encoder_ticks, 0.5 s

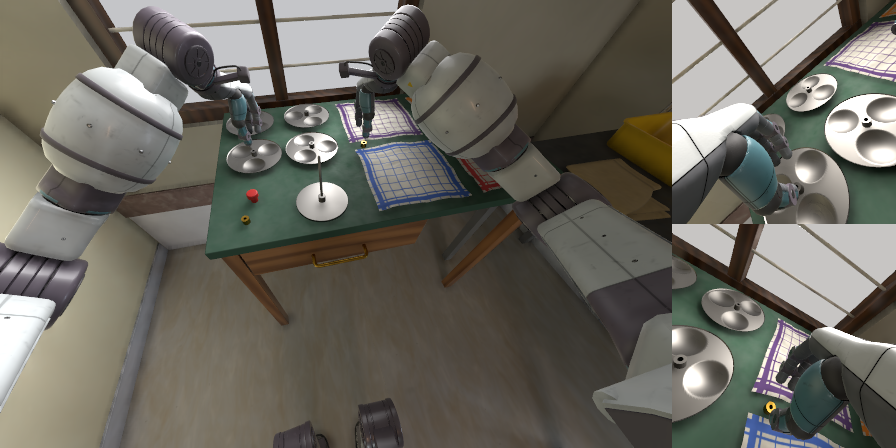R joints 88 41 -39 106 -143 95 -133, 826 -245 869, 0 0 -100, 99 -17 0, 37, tips 21 29 153, 34 86 155, 9 87 154. L joints 95 29 -45 99 43 -89 32, 849 78 880, 0 -1 -100, -97 26 0, 37, tips 22 -29 153, 34 -87 154, 9 -87 155. Torso joints 289. Base. Head -14 54. Camera 246 -17 1229, 57 -14 -81, -24 -97 0
3052,2513,1609,3252,422,3132,533,37,21,29,153,34,86,155,9,87,154,3126,2377,1535,3178,2537,1039,2414,37,22,-29,153,34,-87,154,9,-87,155,289,0,0,2048,1892,2662

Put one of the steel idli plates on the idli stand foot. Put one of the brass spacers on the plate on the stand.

3045,2516,1606,3253,418,3124,536,28,22,35,153,34,82,154,9,82,154,3116,2382,1535,3184,2534,1045,2415,18,23,-44,151,33,-79,154,9,-78,153,289,0,0,2048,1892,2662
